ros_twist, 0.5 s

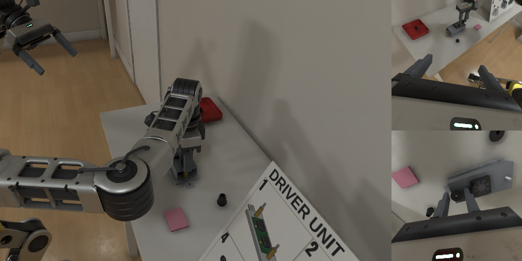R 489 -328 861, 0 0 -100, 49 87 0, 35. L 370 65 1048, 27 -73 -63, -95 -31 -5, 110. Camera 35 -808 1450, 57 56 -59, 71 -70 2

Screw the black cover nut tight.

right_twist: {linear: {x: 0.000, y: 0.000, z: 0.000}, angular: {x: 0.00, y: 0.00, z: 1.45}}
right_gripper: {position: 0.035}
left_twist: {linear: {x: 0.000, y: 0.000, z: 0.000}, angular: {x: 0.00, y: 0.00, z: 0.00}}
left_gripper: {position: 0.110}
